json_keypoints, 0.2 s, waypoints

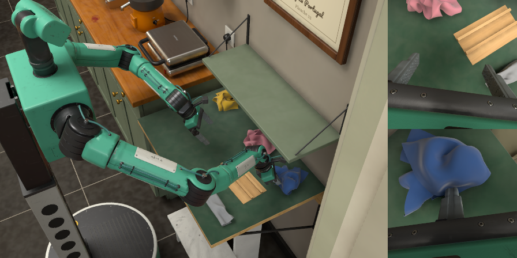R 760 -392 17, 45 -22 -87, -45 -89 0, 0. L 584 -112 151, 47 -33 -82, -57 -82 1, 110. Base. Camera 25 -1251 1504, 28 63 -72, 89 -45 -5
{"right": {"points": [706.5, -365.3, 120.8, 764.5, -383.1, 16.8, 755.4, -400.9, 16.7]}, "left": {"points": [527.5, -72.1, 248.9, 546.7, -165.3, 151.1, 620.9, -58.5, 150.3]}, "base": [0.0, 0.0, 0.000]}

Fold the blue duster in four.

{"right": {"points": [705.1, -366.4, 123.7, 763.0, -383.9, 19.5, 753.6, -402.4, 19.5]}, "left": {"points": [528.0, -72.3, 248.7, 547.1, -165.5, 150.8, 621.3, -58.8, 150.0]}}
